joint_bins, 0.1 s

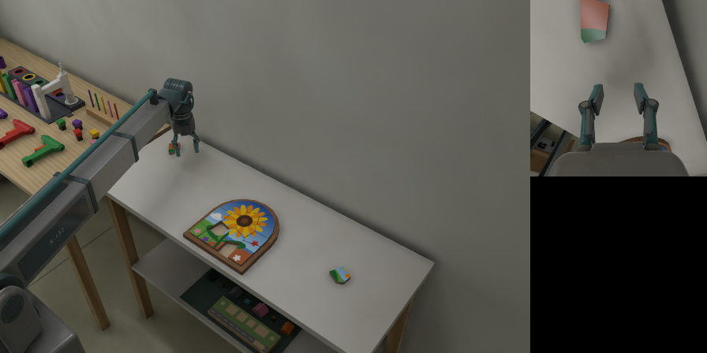R joints -18 88 174 174 0 -89 141, 818 250 62, 0 0 -100, 84 -54 0, 50. Torso joints 603. Base. Camera -45 -809 1116, 57 48 -66, 63 -78 -2

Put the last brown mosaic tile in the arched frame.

125 127 131 131 128 130 139 133 128 128 128 128
